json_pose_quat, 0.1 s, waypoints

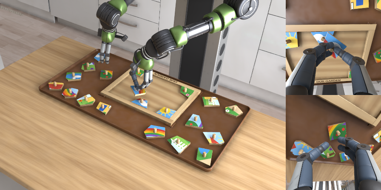R 300 -264 79, 19 -2 -98, 88 44 17, 21, tips 0 -19 145, 12 18 146, -12 18 147. L 387 -33 81, 14 -7 -99, -12 -99 5, 0, tips 0 9 146, 12 -7 147, -12 -9 147. Base. Camera 1420 594 963, -68 -40 -61, -53 85 4
{"right": {"position": [0.300, -0.264, 0.079], "rotation": [0.086, 0.527, 0.845, 0.044], "gripper": 0.021, "thumb": [0.000, -0.019, 0.145], "index": [0.012, 0.018, 0.146], "middle": [-0.012, 0.018, 0.147]}, "left": {"position": [0.387, -0.033, 0.081], "rotation": [0.030, 0.995, -0.058, 0.070], "gripper": 0.000, "thumb": [0.000, 0.009, 0.146], "index": [0.012, -0.007, 0.147], "middle": [-0.012, -0.009, 0.147]}, "base": [0.000, 0.000, 0.000]}

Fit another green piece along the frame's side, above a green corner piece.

{"right": {"position": [0.312, -0.335, 0.071], "rotation": [0.067, 0.509, 0.858, 0.012], "index": [0.012, 0.019, 0.146]}, "left": {"position": [0.398, -0.109, 0.072], "rotation": [0.022, 0.982, 0.187, 0.028], "thumb": [0.000, 0.006, 0.145], "index": [0.012, -0.005, 0.146], "middle": [-0.012, -0.006, 0.146]}}
